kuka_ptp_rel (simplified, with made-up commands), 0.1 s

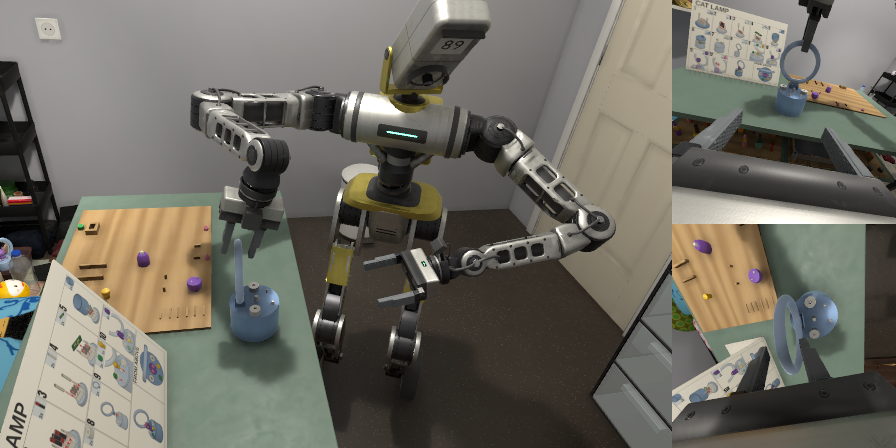R joints 101 43 -93 91 -96 101 23, 504 -259 215, 10 -25 -96, -38 89 -27, 42. L joints 56 54 -86 119 25 -2 -145, 419 13 129, 40 -89 -21, -91 -41 -1, 110. Torso joints 350. Base. Camera 1208 40 798, -82 -13 -56, -22 97 9

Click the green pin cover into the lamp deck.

R: PTP_REL {A1 0.50, A2 -0.13, A3 0.28, A4 -0.26, A5 0.33, A6 0.60, A7 -0.22}
